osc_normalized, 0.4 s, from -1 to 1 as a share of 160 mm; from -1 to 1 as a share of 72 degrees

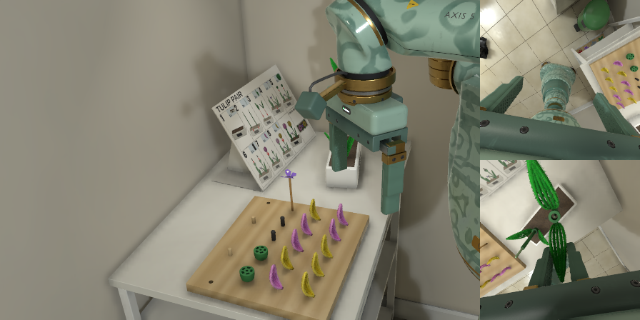R -12 -692 311, 0 1 -100, -93 -37 0, 23. L 445 64 471, 0 0 -100, 0 -100 0, 110. Base. Camera 756 550 817, -26 -85 -47, -94 34 -10

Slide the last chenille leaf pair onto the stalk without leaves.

[-0.003, 0.000, -0.188, 0.000, 0.000, 0.000, 0.66, 0.000, 0.000, 0.000, 0.000, 0.000, 0.000, -1.00, 0.000, 0.000, 0.000]
